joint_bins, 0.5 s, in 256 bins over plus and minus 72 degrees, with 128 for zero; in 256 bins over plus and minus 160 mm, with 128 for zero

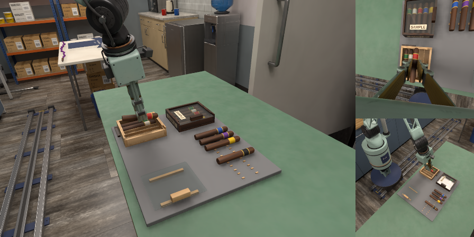R joints 1 29 118 31 26 -25, 734 66 900, 17 23 -96, -4 -97 -24, 19. Torso joints 22. Camera 586 -638 1261, 33 81 -49, 91 -40 -5

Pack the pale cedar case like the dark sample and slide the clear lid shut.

127 128 128 128 128 129 22 128
